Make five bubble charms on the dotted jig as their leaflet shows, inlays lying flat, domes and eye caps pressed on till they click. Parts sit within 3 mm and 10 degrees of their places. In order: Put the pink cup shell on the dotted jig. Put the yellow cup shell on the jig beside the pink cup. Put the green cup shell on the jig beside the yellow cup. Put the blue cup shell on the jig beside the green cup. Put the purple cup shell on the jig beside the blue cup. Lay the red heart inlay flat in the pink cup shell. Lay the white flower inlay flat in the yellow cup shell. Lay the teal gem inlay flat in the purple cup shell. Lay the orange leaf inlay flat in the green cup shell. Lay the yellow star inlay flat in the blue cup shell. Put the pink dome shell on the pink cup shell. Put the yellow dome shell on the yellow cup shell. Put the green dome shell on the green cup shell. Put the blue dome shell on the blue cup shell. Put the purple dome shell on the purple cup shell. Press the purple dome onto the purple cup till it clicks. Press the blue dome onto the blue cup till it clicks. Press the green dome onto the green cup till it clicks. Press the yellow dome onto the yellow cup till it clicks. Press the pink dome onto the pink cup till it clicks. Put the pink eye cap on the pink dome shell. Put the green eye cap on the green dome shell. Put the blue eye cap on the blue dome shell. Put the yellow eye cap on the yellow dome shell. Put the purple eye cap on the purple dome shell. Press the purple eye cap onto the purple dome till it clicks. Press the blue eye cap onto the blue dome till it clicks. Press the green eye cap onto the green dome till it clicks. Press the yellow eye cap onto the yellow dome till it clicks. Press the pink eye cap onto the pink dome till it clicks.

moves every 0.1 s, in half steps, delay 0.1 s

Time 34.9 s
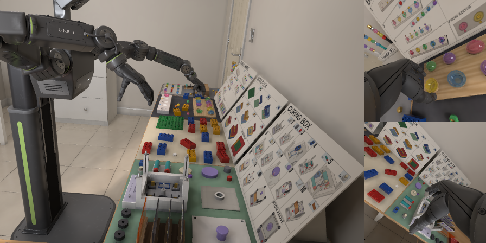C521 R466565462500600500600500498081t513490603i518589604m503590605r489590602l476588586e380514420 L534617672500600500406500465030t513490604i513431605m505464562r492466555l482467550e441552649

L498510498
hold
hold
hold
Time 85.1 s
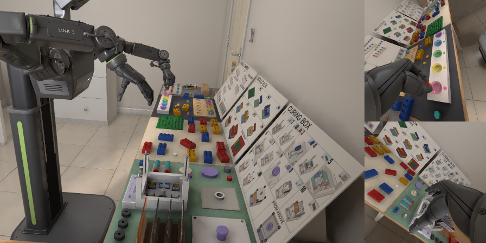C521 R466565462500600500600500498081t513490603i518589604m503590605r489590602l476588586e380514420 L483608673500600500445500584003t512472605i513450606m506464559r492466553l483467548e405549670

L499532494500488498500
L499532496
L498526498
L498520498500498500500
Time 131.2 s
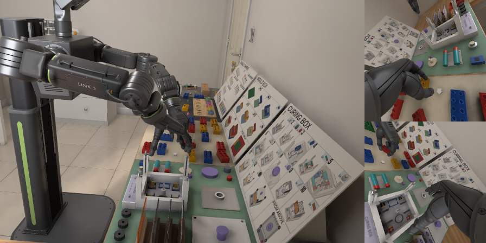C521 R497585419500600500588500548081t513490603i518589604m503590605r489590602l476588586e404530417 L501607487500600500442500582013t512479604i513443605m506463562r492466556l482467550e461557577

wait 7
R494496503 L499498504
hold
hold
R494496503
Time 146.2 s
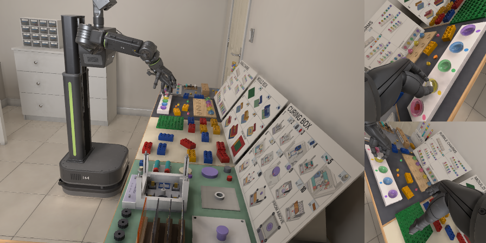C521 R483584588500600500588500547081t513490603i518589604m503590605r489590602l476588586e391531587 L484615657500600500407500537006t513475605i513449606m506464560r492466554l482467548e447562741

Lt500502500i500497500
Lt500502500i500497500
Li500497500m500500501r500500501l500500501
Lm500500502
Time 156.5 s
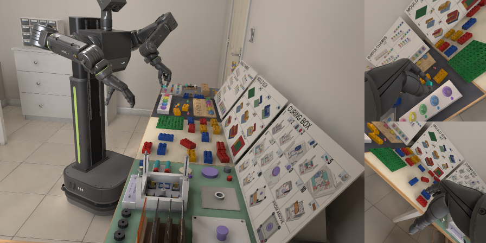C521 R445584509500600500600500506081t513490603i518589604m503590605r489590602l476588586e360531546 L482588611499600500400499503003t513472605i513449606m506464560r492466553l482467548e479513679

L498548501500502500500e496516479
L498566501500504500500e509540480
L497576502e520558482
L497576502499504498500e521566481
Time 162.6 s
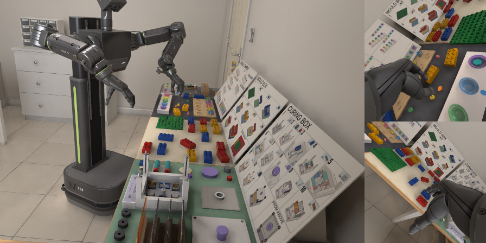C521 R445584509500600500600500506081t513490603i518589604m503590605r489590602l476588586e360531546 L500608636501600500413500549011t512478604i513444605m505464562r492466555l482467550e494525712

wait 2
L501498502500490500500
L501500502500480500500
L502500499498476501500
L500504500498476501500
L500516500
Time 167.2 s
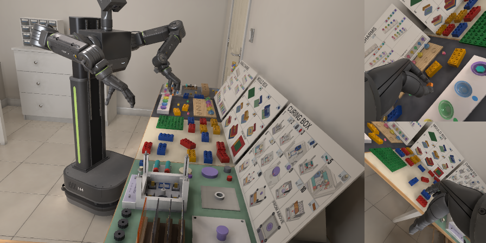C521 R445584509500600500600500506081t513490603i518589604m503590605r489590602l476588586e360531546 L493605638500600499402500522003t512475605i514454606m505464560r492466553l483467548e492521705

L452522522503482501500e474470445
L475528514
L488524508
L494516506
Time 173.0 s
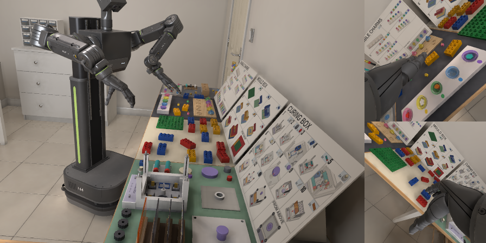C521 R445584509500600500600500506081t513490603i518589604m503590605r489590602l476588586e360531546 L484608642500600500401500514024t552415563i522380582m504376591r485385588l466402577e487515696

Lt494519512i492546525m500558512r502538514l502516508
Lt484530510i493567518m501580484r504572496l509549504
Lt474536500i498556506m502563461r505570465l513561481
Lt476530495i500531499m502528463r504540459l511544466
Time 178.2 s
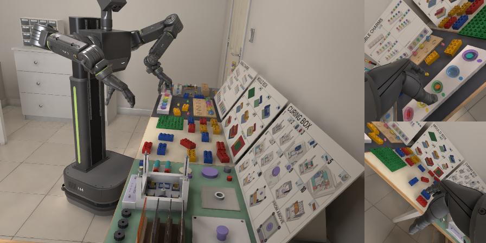C521 R445584509500600500600500506081t513490603i518589604m503590605r489590602l476588586e360531546 L483608642500600500401500514047t513501605i512418606m505464563r491466556l481468550e487515696

Lt500506498
hold
hold
hold
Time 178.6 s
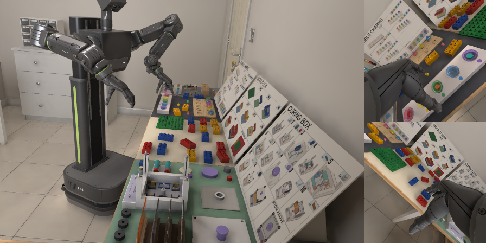C521 R445584509500600500600500506081t513490603i518589604m503590605r489590602l476588586e360531546 L483608642500600500401500514059t513510603i512414605m505464563r491466556l482467550e487515696

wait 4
L500510500500510500500t499492502i500503501
L502520499500520500500t499486502i500508501
L502528499500530500500t500483501i500512500
L502532499500532500500t500488500i500510499
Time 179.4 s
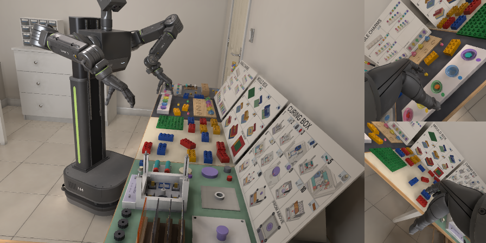C521 R444584509500600500600500506081t513490603i518589604m503590605r489590602l476588586e360531546 L483609642500600500401500517051t512504604i512418606m505464563r491466556l482467550e487515696

L500532500500526500500t500496500i500508500
L498532501500518500500t500496500i500504500
L498530501t500495500i500503500m500500499r500500499
L499528503m500500498r500500498l500500499
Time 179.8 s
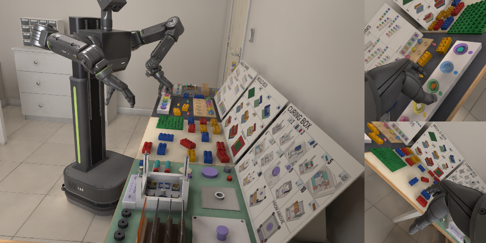C521 R445584509500600500600500506081t513490603i518589604m503590605r489590602l476588586e360531546 L483614642500600500405500531034t513493605i513430606m505464563r491466556l482467550e489519697

L499524503499502498500t500501500m500499500r500500499l500501500e504516488
L499518503t500501500m500500501
Lr500500501l500500501
hold
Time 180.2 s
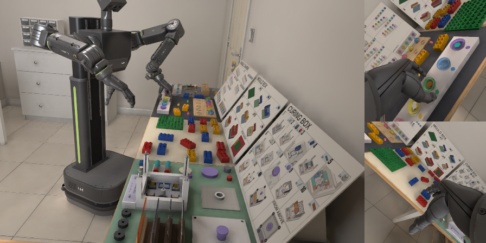C521 R445584509500600500600500506081t513490603i518589604m503590605r489590602l476588586e360531546 L484618642500600500406500533031t513490605i513431605m505463562r491466555l482468550e490522696

hold
hold
Lt500495500i500505500
hold
Li500505500
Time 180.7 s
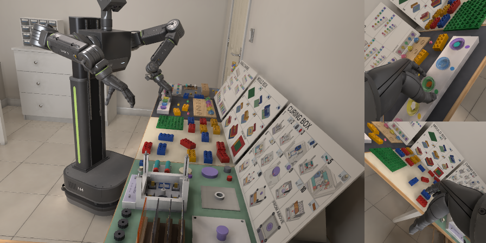C521 R444584509500600500600500506081t513490603i518589604m503590605r489590602l476588586e360531546 L483618642500600500406501533030t513490605i512432605m505464563r491466556l482467550e490522695

Lt500495500i500505500
L501502502i500505500
Li500505500
Lt500495500i500505500
Li500506500
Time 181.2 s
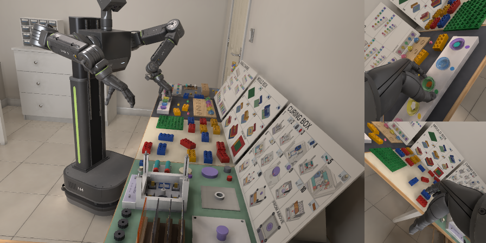C521 R444584509500600500600500506081t513490603i518589604m503590605r489590602l476588586e360531546 L484618641500600500406501533024t512488605i512438606m505464563r491466556l482467550e490522695

Lt500495500i500506500
Lt500494500i500507500
Lt500494500i500508500
Lt501498499i501505499
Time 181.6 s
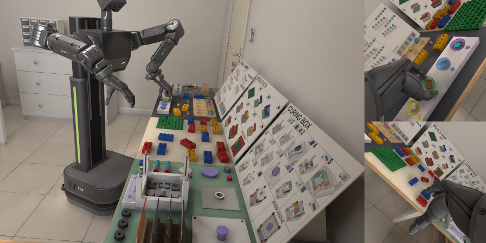C521 R444584509500600500600500506081t513490603i518589604m503590605r489590602l476588586e360531546 L484618641501600500406501533020t512484605i512439606m505464562r491466556l482467550e490522695

Lt501494499i502509498m500500499r500500499l501500499
Lt501490498i502513496m500500497r500500497l501500498
hold
Lm500500497l501500498
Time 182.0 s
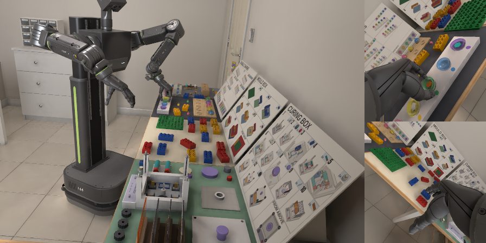C521 R445584509500600500600500506081t513490603i518589604m503590605r489590602l476588586e360531546 L484618641501600499406501533018t513484605i513441606m505464561r491466554l482467549e490522695

Lm500500497r500500498l501500498
Lr500500498
Lm500500497r500500498l500500498
hold
Lm500500497r500500498l500500498
L498498504
L498490504m500499498r500499498l500499498
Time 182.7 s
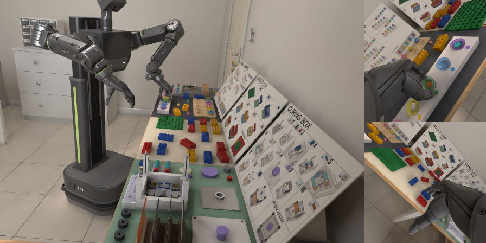C521 R445584509500600500600500506081t513490603i518589604m503590605r489590602l476588586e360531546 L484618641501600500406501533018t513483604i512441605m505464555r492467550l482467546e490522695

L498484504500496500500
L498478501500486500500
L498478501500476500500
L498480501500464500500r500499499l500499499
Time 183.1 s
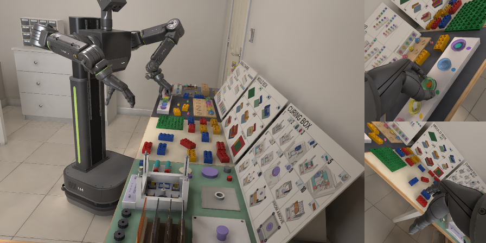C521 R445584509500600500600500506081t513490603i518589604m503590605r489590602l476588586e360531546 L484617642501600500405501531019t513484605i512442605m505463553r492466549l482466544e490521696

L499484503500460500500e493498478
L499488503500462500500e493498478
L501490504500470500500e494498483
L499494503r500499499
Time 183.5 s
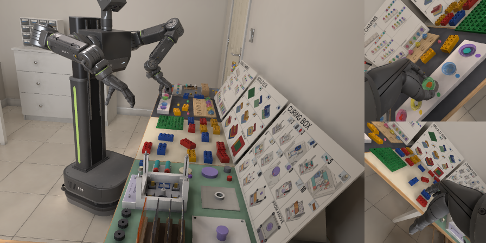C521 R445584509500600500600500506081t513490603i518589604m503590605r489590602l476588586e360531546 L484614642500600500401500513019t513484605i512442605m505463553r492465548l482465543e489520693

hold
hold
hold
hold
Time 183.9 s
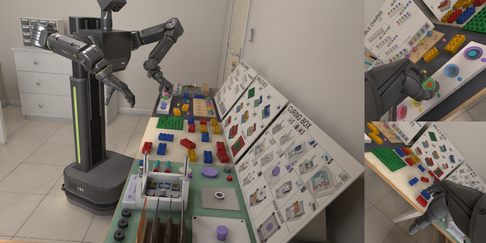C521 R445584509500600500600500506081t513490603i518589604m503590605r489590602l476588586e360531546 L484613642500600500400500505019t513484605i512442605m505463553r492464547l482465543e488520692

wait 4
L501510502
L501518502498500501500
L501524502
L501524502
L499520503
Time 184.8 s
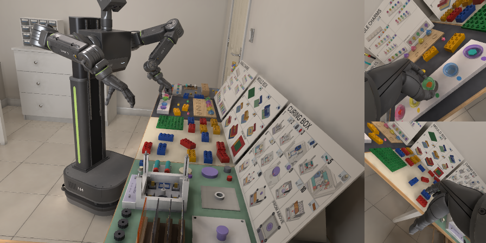C521 R445584509500600500600500506081t513490603i518589604m503590605r489590602l476588586e360531546 L484616642500600500400500505019t513484605i512442605m505463553r492464547l482465543e489522691

L499516503
hold
hold
hold
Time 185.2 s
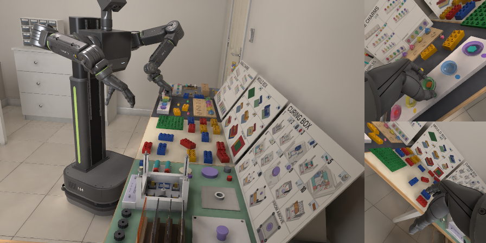C521 R445584509500600500600500506081t513490603i518589604m503590605r489590602l476588586e360531546 L484618642500600499400500505019t513484605i512442605m505463553r492464547l482465543e489524691

Lt500492499i501508499
Lt500497500i500503500
Lt500501500i500499500
Lt500501500i500498500
Lt500501500i500497500
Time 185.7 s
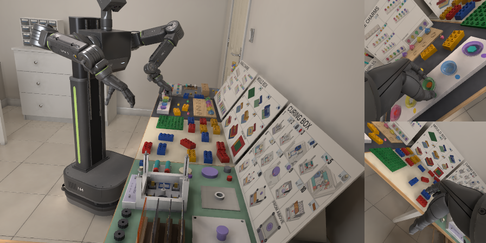C521 R444584509500600500600500506081t513490603i518589604m503590605r489590602l476588586e360531546 L484618641500600499400500505021t512485605i512442605m505463553r492464547l482465543e489524691

Lt500502500i500497500
Lt500506500i500492500m500500501r500501501l500500501
Li500491500m500501505l501502502
Lt500506500i500491500m500501506r500502505l500502504
Li500493500m500501506r500501504l500501503
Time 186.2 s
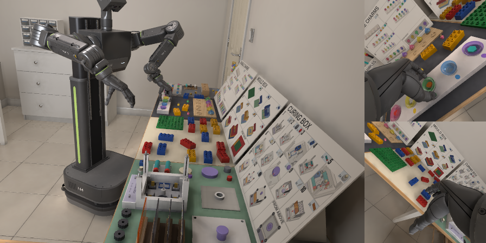C521 R445584509500600500600500506081t513490603i518589604m503590605r489590602l476588586e360531546 L484618641500600499400500505027t512489605i512436605m505463555r492465548l482466544e489524691

Lm500500504
Li500501500m500500503r500500502l500500501
Li500503500l500500501
Lt500502499i500503500r500500502l500500501
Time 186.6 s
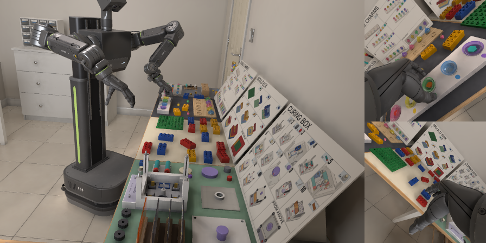C521 R445584509500600500600500506081t513490603i518589604m503590605r489590602l476588586e360531546 L484618642500600499400500505031t512490605i512429605m505464561r492466552l482467547e489524691

Lr500500503l501500503
hold
hold
Lt500497501i500503500
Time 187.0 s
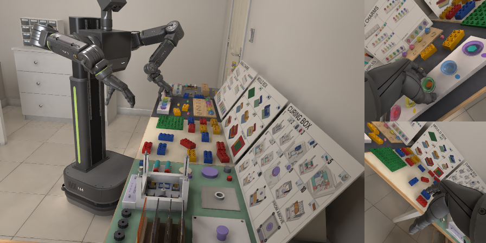C521 R445584509500600500600500506081t513490603i518589604m503590605r489590602l476588586e360531546 L484619642500600499400500505031t512492604i512432605m505464562r492466555l482467550e489524691

L499496503t501491501i501507500m500500499r500500499l500500499
L499484503t501489500i501510499m500500497r500500497l500500498
L499468503
L498442501t500503500i500497500m500500502r500500501l500500501e488456518
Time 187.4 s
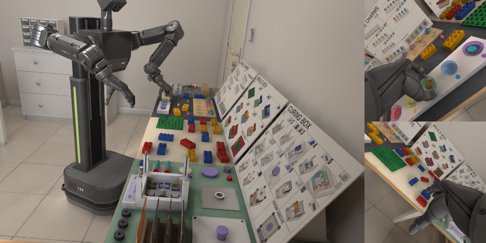C521 R445584509500600500600500506081t513490603i518589604m503590605r489590602l476588586e360531546 L484618642500600499400500505020t513484604i513439605m505464560r492466554l482467548e489524691

L498420501i499493501m500500503e480440525
L498416501t499505500i499493500e472426523
L498426504i500498500e467426515
L499448503t500501500e471442507
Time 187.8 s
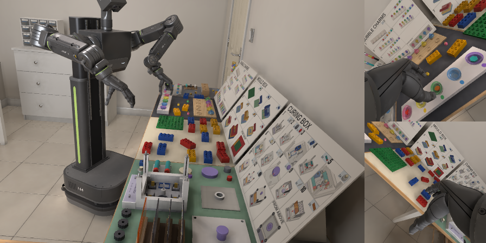C521 R444584509500600500600500506081t513490603i518589604m503590605r489590602l476588586e360531546 L484607641500600499400500505028t513489604i512432605m505464563r492466555l482467550e487516694

Le482468502
Lt500499500
hold
hold
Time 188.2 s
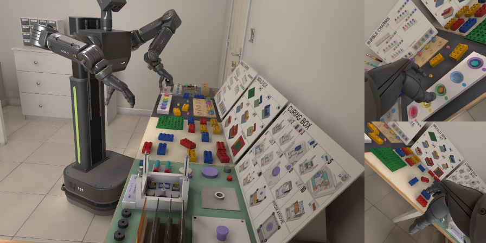C521 R445584509500600500600500506081t513490603i518589604m503590605r489590602l476588586e360531546 L484602642500600499400500505028t513489604i513433605m505464563r492466555l482467550e484509696

hold
Lt500502501i501497501m500500504
Lt500509501i503489501m499496518
Lt500514500i504486500m499477535
Lt500515499i505483498m500456536
Li505488498m501457522
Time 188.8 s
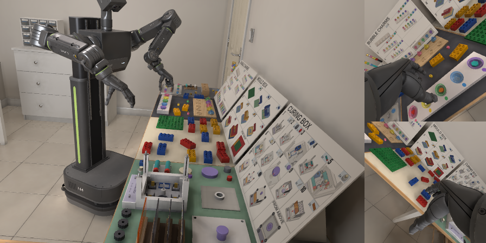C521 R445584509500600500600500506081t513490603i518589604m503590605r489590602l476588586e360531546 L484602642500600499400500505043t513496605i515423606m504459583r492466555l482467550e484509696

Lt500509499m501469507
Lm501485501
Lt500504499m500493500
hold
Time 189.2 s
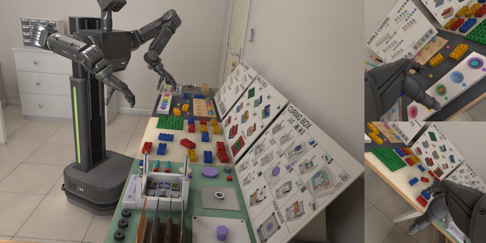C521 R445584509500600500600500506081t513490603i518589604m503590605r489590602l476588586e360531546 L484602642500600499400500505080t513509604i520411604m505413606r492466555l482467550e484509696

L501498504t500493501i500503501m500502499
L509498513t500486501i500508501m500508499
L520498527500502500500t500485501i500511501m500511500
L538500551500506500500t500488500i500512500m500513500
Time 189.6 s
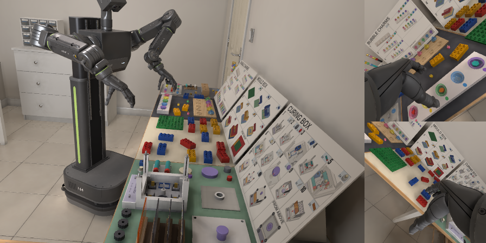C521 R444584509500600500600500506081t513490603i518589604m503590605r489590602l476588586e360531546 L485602643500600499400500506067t513498604i520419606m505418605r492466555l482467550e484509697

L555500574500508500500t500488500i500511500m500512500
L574500595500510500500t500486500i500511500m500512500
L585498609500512500500t500485500i500511500m500512500e521536665
L591498618500512500500t500490500i500512500m500512500e517566692
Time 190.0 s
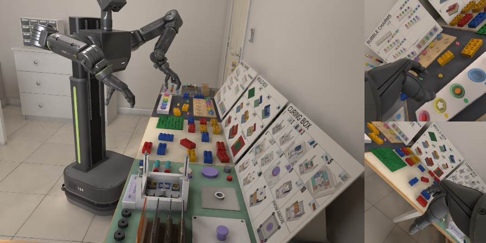C521 R445584509500600500600500506081t513490603i518589604m503590605r489590602l476588586e360531546 L493602653500600499400500510040t513485605i520432606m505432605r492466555l482467550e486509708

L593500621500512500500t500497500i500511500m500510500e504592708
L595502624501512497500t500498500i500506500m500505500e483606704
L595502624501512497500t500499500i500502500m500501500e462616692
L595500624501512497500t501493498i499503499m500502499r500500499l500500499e445614672
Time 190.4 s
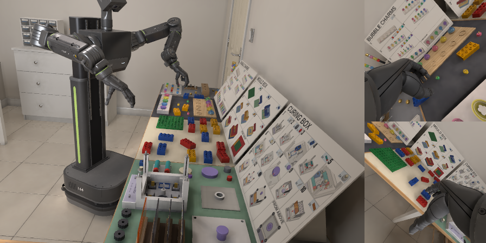C521 R445584509500600500600500506081t513490603i518589604m503590605r489590602l476588586e360531546 L507602670499600499401499516022t513478605i520443606m505443605r492466555l482467550e487520738

L596500626502512499500t500499500i500502500m500501500r499500500l500500501e435608645
L596500626502512499500t500496499i500504499m500503499r500500499l500500499e430596620
L597500628501512497500t500503500i500499500m500501500r500500501l500500501e431578595
L596500626501512497500t500502500i500499500
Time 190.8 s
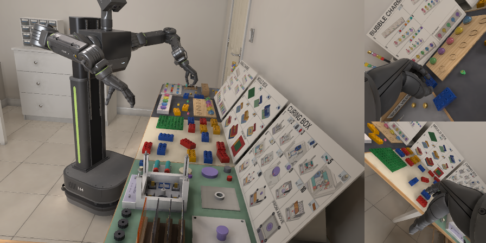C521 R444584509500600500600500506081t513490603i518589604m503590605r489590602l476588586e360531546 L522602688499600500403499523016t513474604i520446605m505445605r492466555l482467550e479537763

L596498626501512497500
L595498624501512497500t500501501
L595498624501512497500
L595498624501512497500
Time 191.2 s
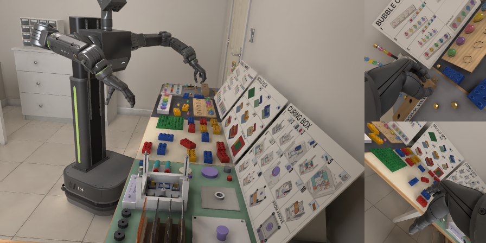C521 R445584509500600500600500506081t513490603i518589604m503590605r489590602l476588586e360531546 L537602707499600500404499529020t513477604i520445605m505445605r492466556l482467550e470544773

L595500624501512497500
L595500624501512497500
L595502620501512497500
L589504611501512497500
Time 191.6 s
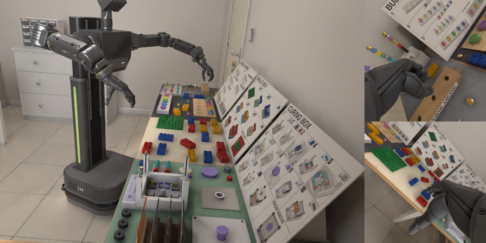C521 R445584509500600500600500506081t513490603i518589604m503590605r489590602l476588586e360531546 L551602726499600499407500535020t513477605i520445605m505445605r492466556l482467550e468546775

L579508599501510497500
L561514575501508497500
L540522550
L522524526
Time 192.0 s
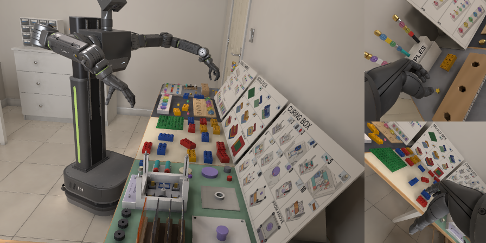C521 R445584509500600500600500506081t513490603i518589604m503590605r489590602l476588586e360531546 L563604740500600499409500540020t513477605i520445605m505445605r492466556l482467550e472546771

L508522512
L501516504
L498508501
hold
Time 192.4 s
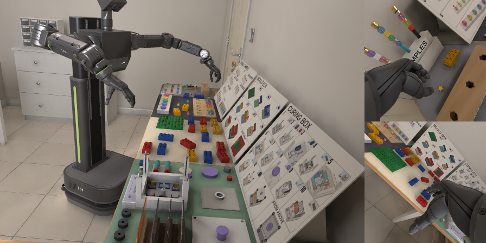C521 R445584509500600500600500506081t513490603i518589604m503590605r489590602l476588586e360531546 L565607743500600499409500541020t513477605i520445605m505445605r492466556l482467550e474546769

hold
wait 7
L496498498
hold
hold
